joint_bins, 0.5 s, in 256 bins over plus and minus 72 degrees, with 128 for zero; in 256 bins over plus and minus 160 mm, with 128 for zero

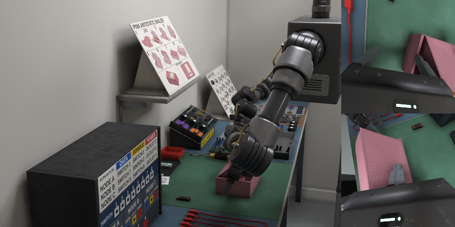R joints 38 26 -75 111 -48 -32 49, 352 21 126, 5 65 -76, 100 -1 6, 0. L joints 15 47 -64 126 -37 -64 116, 312 194 73, 35 -20 -91, 4 -97 23, 100. Torso joints 927. Base. Camera -169 1807 814, 39 -88 -27, -91 -40 -1

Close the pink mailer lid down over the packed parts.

127 128 128 129 129 127 127 0 126 133 130 132 131 135 128 231 128 128 128 128
